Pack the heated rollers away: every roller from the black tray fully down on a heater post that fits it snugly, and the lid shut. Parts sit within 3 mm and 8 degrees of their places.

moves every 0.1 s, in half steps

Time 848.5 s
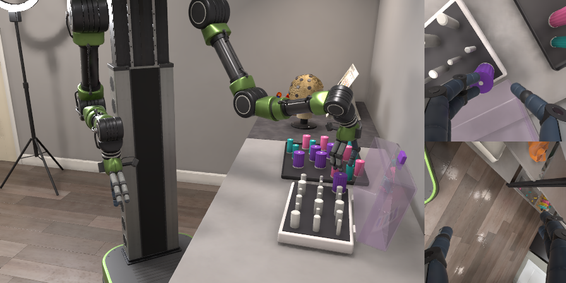C519 R424648541521587455536451421126t500425646i512574647m488574647e382593630 L609624556498600499582502557045t500532645i512469647m488470647e535583607

L577498613
L583508621501494497500
L585514624
L585520624501494497500
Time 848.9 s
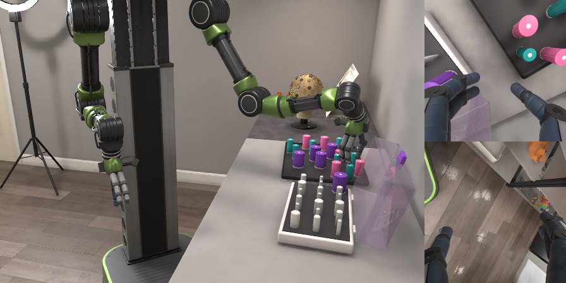C519 R424648541521587455536451421126t500425646i512574647m488574647e382593630 L624625577499600499581502559046t500532645i512469647m488469647e540584614

L585524624
L582526622501494497500
L575528614
L566528601503496496500
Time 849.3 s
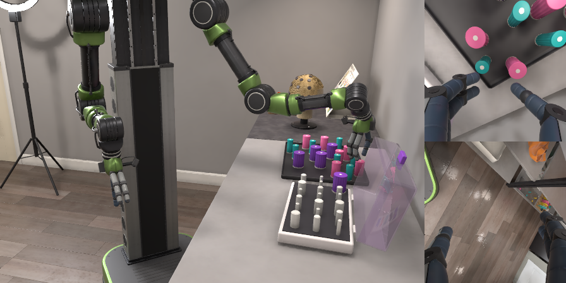C519 R424648541521587455536451421126t500425646i512574647m488574647e382593630 L638630596499600499579501561046t500532645i512469647m488469647e546583621

L545526573
L527522544502496499500
L511514519
hold
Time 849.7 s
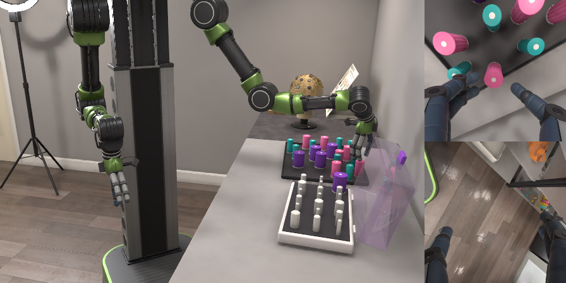C519 R424648541521587455536451421126t500425646i512574647m488574647e382593630 L642634603499600500578501563046t500532645i512469647m488469647e549582624

hold
L498498501
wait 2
L497510502t500499500i500502500m500501500
L496524500t500495499i500505499m500504499
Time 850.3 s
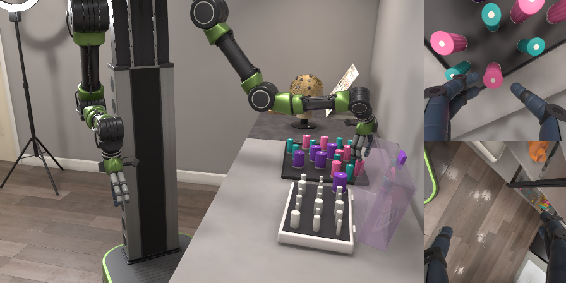C519 R424648541521587455536451421126t500425646i512574647m488574647e382593630 L643635603499600500578500563045t500532645i512470647m488469647e549582624

L496534500t500499500i500502500m500501500
L496536500t500495499i500505499m500505499
L498526501499500498500t500500501i500501500m500501500
Lt500497500i500503500m500503500
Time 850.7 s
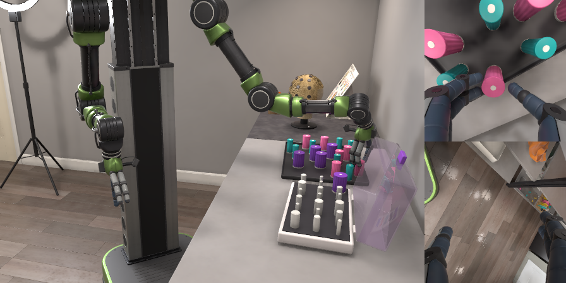C519 R424648541521587455536451421126t500425646i512574647m488574647e382593630 L642640603499600500578501563038t500528645i512473646m488473646e549582624

Lt500501501i500499501m500499501
Li500499500
hold
Li500499500
hold
hold
L496496500
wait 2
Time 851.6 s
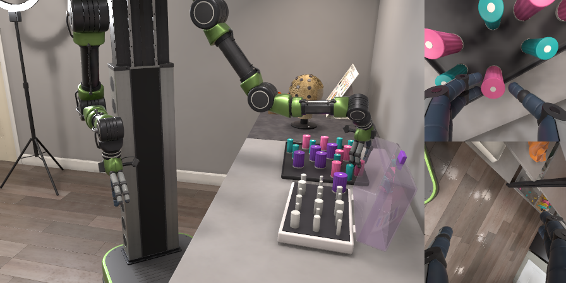C519 R424648541521587455536451421126t500425646i512574647m488574647e382593630 L642641603500600500578500563039t500529646i512472647m488472647e548582624

hold
hold
L498498501t500495500i500505500m500506500
hold
L498500501t500495500i500505500m500506500
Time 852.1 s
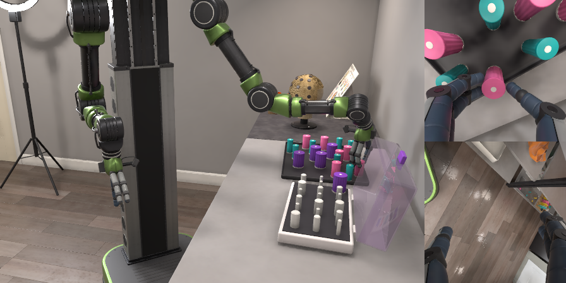C519 R424648541521587455536451421126t500425646i512574647m488574647e382593630 L642641603500600500578500563031t500525645i512476647m488477647e548582624

L498498501t500495500i500505500m500506500
L498482501t500495500i500505500m500506500
L499462498t500498499i500502499m500502499
L496436484502502499500t500493497i500505498m500505498
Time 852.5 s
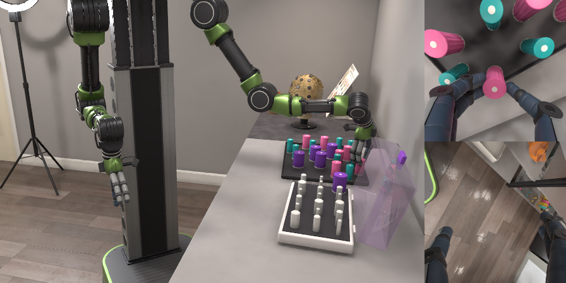C519 R424648541521587455536451421126t500425646i512574647m488574647e382593630 L642638603500600500578500563028t500523646i512478647m488479647e548582624

L490420466502504499500t500488495i500509497m500509496
L479408443502506499500t500487495i500510497m500510496
L468406426500506500500t500488496m500510497
L449412409501506502500
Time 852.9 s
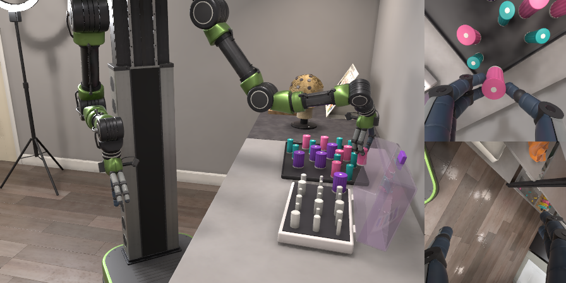C519 R424648541521587455536451421126t500425646i512574647m488574647e382593630 L640626596501600500579499561025t500521644i512478647m488479646e548581621

L434422399501508502500i500511497
L422434390502508503500m500511497
L416446387502508503500
L411456385502508503500
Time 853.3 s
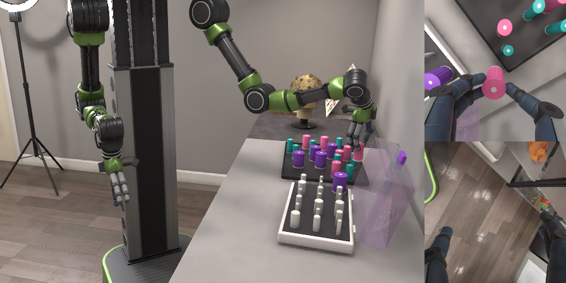C519 R424648541521587455536451421126t500425646i512574647m488574647e382593630 L628614577500600502582499557025t500521644i512478646m488479647e545581614

L409466382502508503500
L409476379501508502500
L413484377498508501500
L417496377498508501500
